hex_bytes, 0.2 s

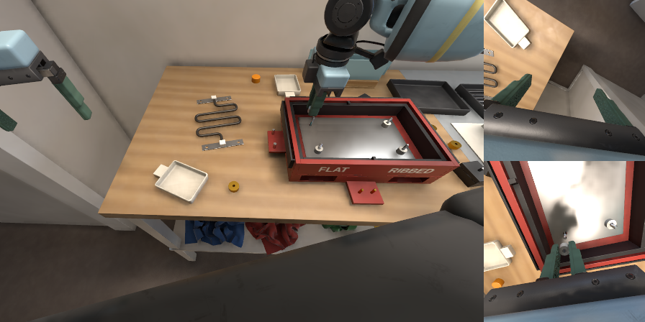R 177 322 387, 0 100 1, -2 1 -100, 16. L -336 231 254, -1 100 0, -97 -1 -24, 110. Base. Head -14 55. Camera 423, 0 82 57, 100 0 0

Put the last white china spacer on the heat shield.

829813828800800800FFF800800800800800800000800800800800800
